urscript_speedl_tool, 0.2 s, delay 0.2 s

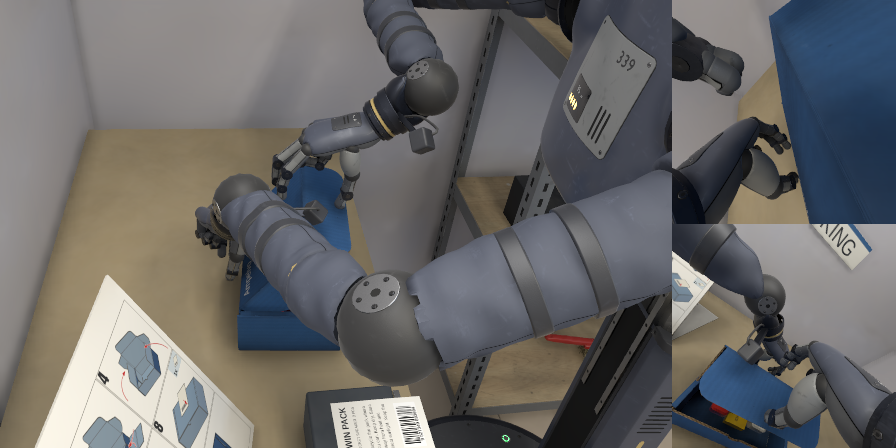R 9 521 713, -22 98 -2, -97 -22 -6, 71, tips 15 4 125, 24 89 125, 6 90 125, -10 40 66, -21 39 59. L -111 653 706, -14 99 -1, 23 2 -97, 35, tips 15 -22 124, 24 -72 126, 6 -72 125, -10 -40 66, -22 -39 59. Base. Camera 723, 5 63 78, 100 -8 0

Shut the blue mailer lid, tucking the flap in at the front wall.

speedl(in_tool([-0.002, -0.039, 0.073, -0.46, 0.01, 0.00]), a=5) # right
rq_move(68) # right
set_thumb([0.000, 0.000, 0.000]) # right
set_index([0.000, 0.000, 0.000]) # right
set_middle([0.000, 0.000, 0.000]) # right
set_ring([0.000, 0.000, 0.000]) # right
set_little([0.000, 0.000, 0.000]) # right
speedl(in_tool([0.000, 0.000, 0.000, 0.00, 0.00, 0.00]), a=5) # left
rq_move(162) # left
set_thumb([0.000, 0.000, 0.000]) # left
set_index([0.000, 0.000, 0.000]) # left
set_middle([0.000, 0.000, 0.000]) # left
set_ring([0.000, 0.000, 0.000]) # left
set_little([0.000, 0.000, 0.000]) # left
set_base([0.000, 0.000, 0.00])
